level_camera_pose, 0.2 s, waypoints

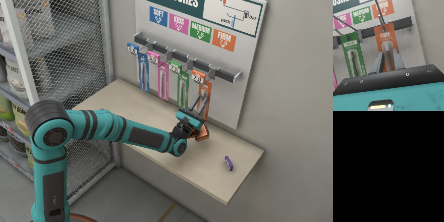R 182 873 1101, 50 -54 68, 81 0 -59, 25. Camera 1111, 2 65 76, 100 -4 0
R545718525550446568581500441025

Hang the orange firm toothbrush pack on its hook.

R545718525550446568581500441042
